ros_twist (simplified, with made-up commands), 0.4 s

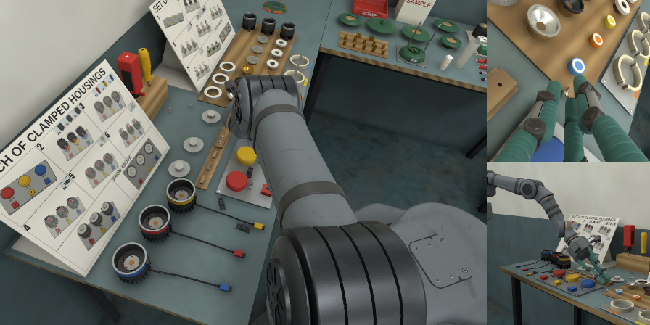R 391 -549 846, 6 -79 -61, 0 -61 79, 19. Base. Camera 272 199 1521, 10 -62 -78, -95 -28 10

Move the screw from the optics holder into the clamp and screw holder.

twist: {linear: {x: 0.000, y: 0.000, z: -0.003}, angular: {x: -0.03, y: 0.03, z: 0.02}}
gripper: {position: 0.019}
cmd_vel: {linear: {x: 0.000, y: 0.000}, angular: {z: 0.000}}
